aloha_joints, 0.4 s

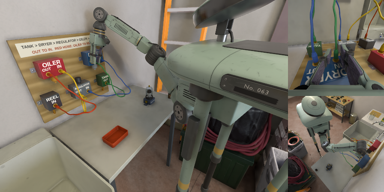R joints 17 118 -68 55 112 -109 34, 775 202 353, 5 28 -96, -30 92 26, 27. Torso joints 610. Base. Camera -76 476 577, 70 -52 -49, -60 -80 -1
[0.300, 2.052, -1.182, 0.953, 1.962, -1.896, 0.588, 0.22, 0.610, 0.000, 0.000, 0.000]

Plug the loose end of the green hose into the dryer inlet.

[0.385, 2.077, -1.107, 1.072, 2.018, -1.918, 0.671, 0.22, 0.609, 0.000, 0.000, 0.000]
